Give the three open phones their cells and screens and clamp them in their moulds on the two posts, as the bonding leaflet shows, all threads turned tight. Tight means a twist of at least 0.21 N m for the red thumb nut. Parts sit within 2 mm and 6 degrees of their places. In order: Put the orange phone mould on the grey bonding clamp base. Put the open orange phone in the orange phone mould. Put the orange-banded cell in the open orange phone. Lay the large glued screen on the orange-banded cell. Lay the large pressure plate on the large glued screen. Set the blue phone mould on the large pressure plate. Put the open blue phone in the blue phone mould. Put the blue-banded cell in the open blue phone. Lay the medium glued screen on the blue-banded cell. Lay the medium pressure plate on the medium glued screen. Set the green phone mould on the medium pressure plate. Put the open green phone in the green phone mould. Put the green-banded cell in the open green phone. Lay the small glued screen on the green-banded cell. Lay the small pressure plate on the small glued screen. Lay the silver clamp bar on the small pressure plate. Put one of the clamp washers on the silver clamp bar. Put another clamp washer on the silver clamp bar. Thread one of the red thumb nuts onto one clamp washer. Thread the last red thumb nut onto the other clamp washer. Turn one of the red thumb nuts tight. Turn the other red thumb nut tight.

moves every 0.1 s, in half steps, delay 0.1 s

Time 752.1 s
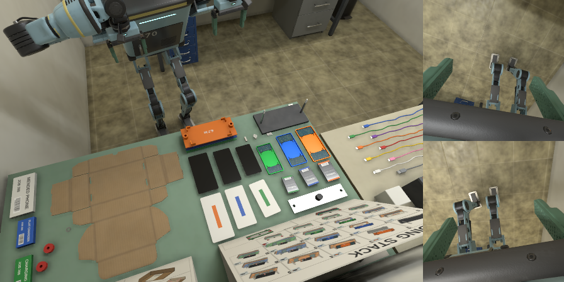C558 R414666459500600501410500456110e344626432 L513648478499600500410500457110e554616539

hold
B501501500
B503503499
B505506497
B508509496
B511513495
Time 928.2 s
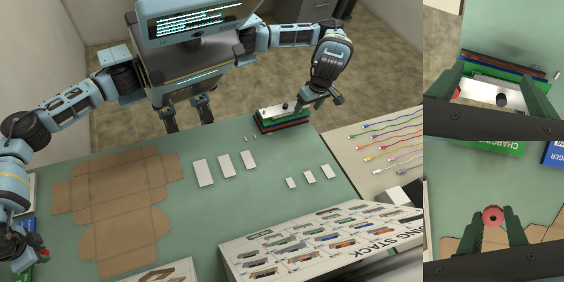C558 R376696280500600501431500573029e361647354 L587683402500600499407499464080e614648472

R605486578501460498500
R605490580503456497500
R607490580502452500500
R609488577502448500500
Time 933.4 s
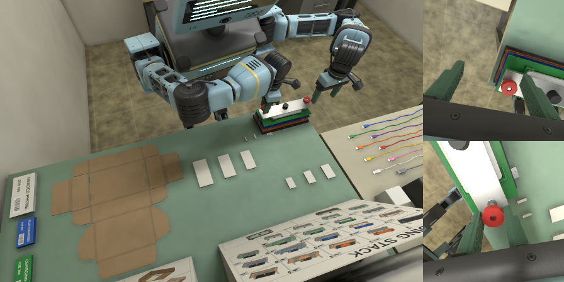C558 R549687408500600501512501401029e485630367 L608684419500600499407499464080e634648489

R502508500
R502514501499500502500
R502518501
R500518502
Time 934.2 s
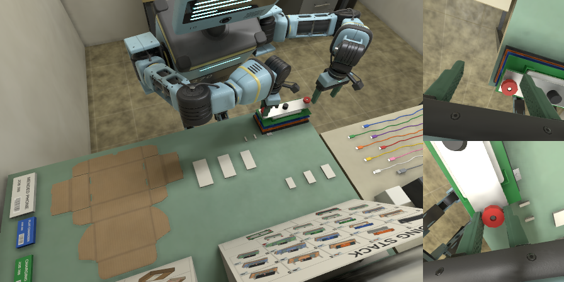C558 R550693409499600501512501401029e486632367 L608684419500600499407499464080e634648489

L496498501500474500497
L493496504500446500500
L491496504500436500497
L491498504500436500495
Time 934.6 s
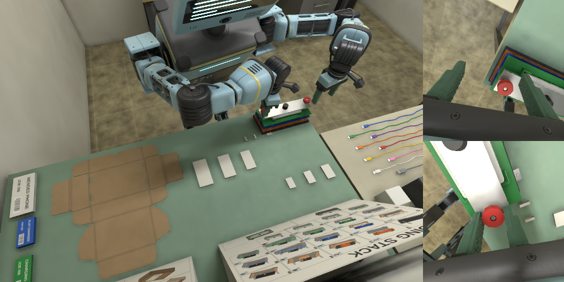C558 R550693409499600501512501401029e486632367 L607683419500600500416500447077e634648489

L490498502500436500500
L492498502500434500500e502494501
L495496503500434500500e498492500
L495496503500434500495
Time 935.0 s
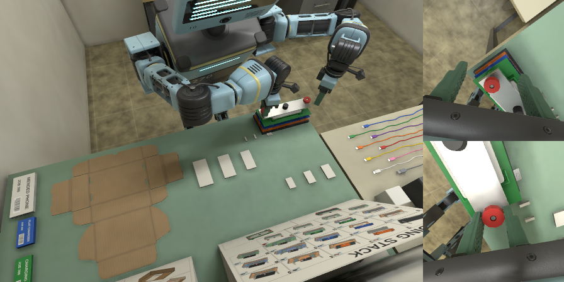C558 R550693409499600501512501401029e486632367 L605683420500600500451500413072e634647488

L494498501500434500500
L494498501500432500500
L494498501500432500500
Re500502500 L495498503500434500497e499492504
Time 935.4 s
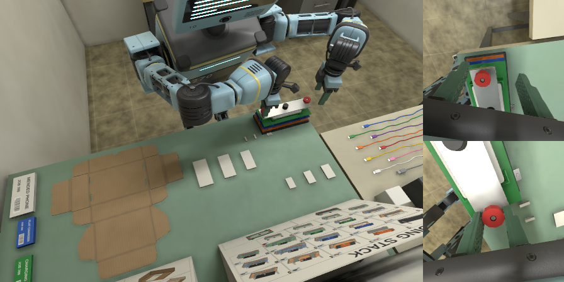C558 R550693409499600501512501401029e486632367 L604682420500600500500500400067e634647488

L495498503498434500500
L494498501498432500500
L494498501500432500500
L494498501500432500496
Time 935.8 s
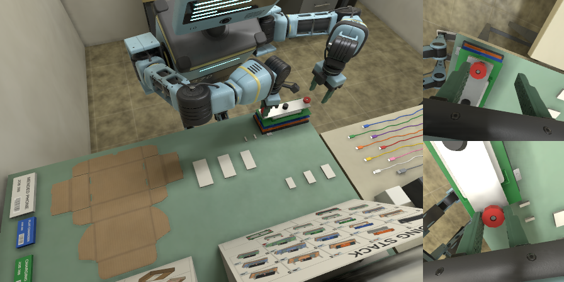C558 R550693409499600501512501401029e486632367 L602681421500600499549500413064e634646489

L494498501500434500500
L494498501500432500500e500494502
L495498503500432500500
L495498503500432500497
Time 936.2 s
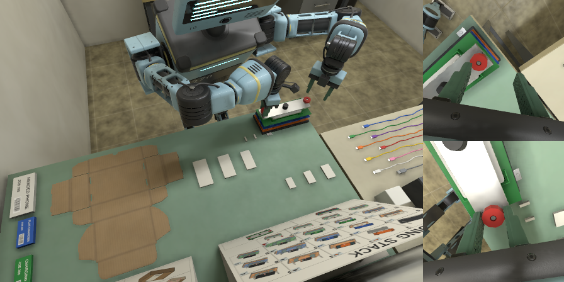C558 R550693409499600501512501401029e486632367 L601681421500600500586500448060e634645488

L494500501500432500500
L494498501500432500500e498490500
L494498501500434500500
L497496503500434500496
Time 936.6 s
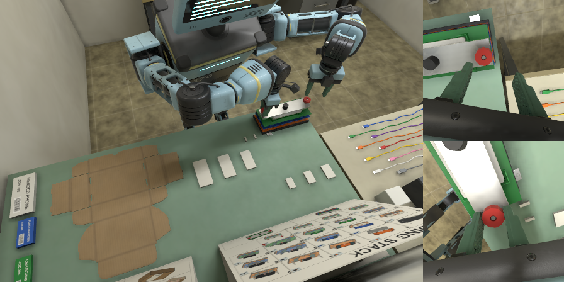C558 R550693409499600501512501401029e486632367 L600681422500600500600500498057e634644488

L497498503500432500500
L494498501500432500500
L494500501500432500500
L494500501500434500496
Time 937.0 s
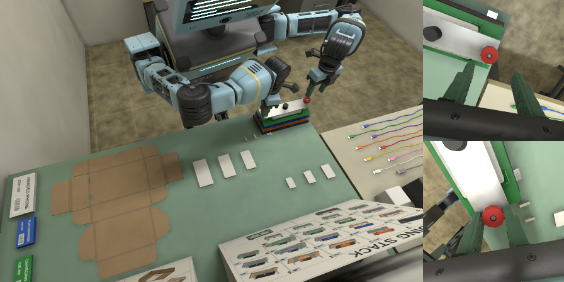C558 R550693409499600501512501401029e486632367 L599680422500600500588500547053e634643488

L493500504500434500500e499490504
L493500504500432500500
L494502501500432500500
L494504501500434500495
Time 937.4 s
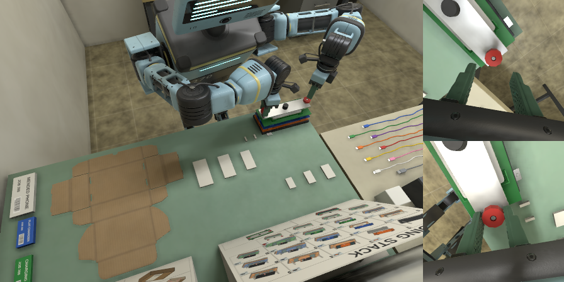C558 R550693409499600501512501401029e486632367 L597680423500600500554500584049e634642489

L494504501500434500500
L495506503500434500500
L497508503500434500500
L498510500500434500495e499494502
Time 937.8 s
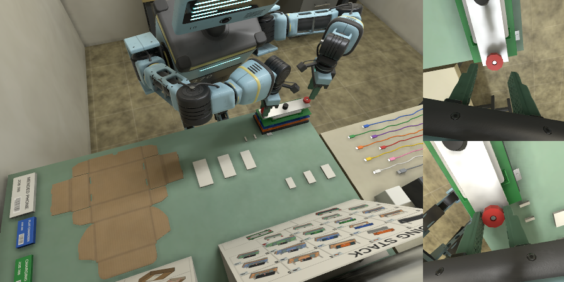C558 R550693409499600501512501401029e486632367 L596681424500600500506500600044e634642489

L498512500500442500500
L500512500500452500500
L500508500500472500500
L500504500
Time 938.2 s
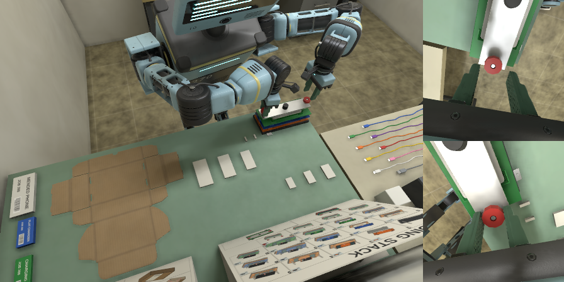C558 R550693409499600501512501401029e486632367 L595683424500600500463499593039e634642489

hold
L502500500500500500500
L502502500
L502520500
L502538500
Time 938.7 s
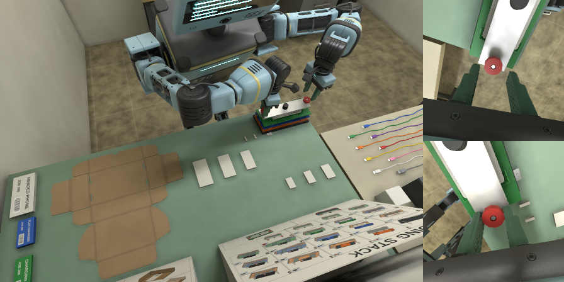C558 R550693409499600501512501401029e486632367 L595684424500600500459500591039e634642489

L502540500
L500534502
L500520500
hold
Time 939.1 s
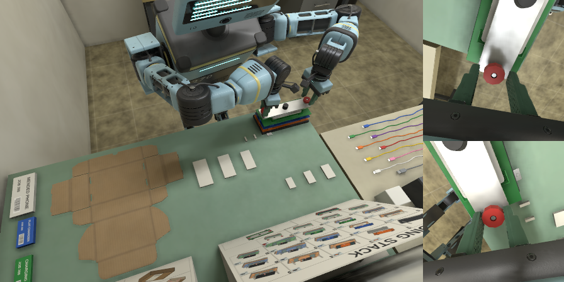C558 R550693409499600501512501401029e486632367 L596692424500600500459500591039e634645490

hold
hold
L500500500500500500484
hold
hold
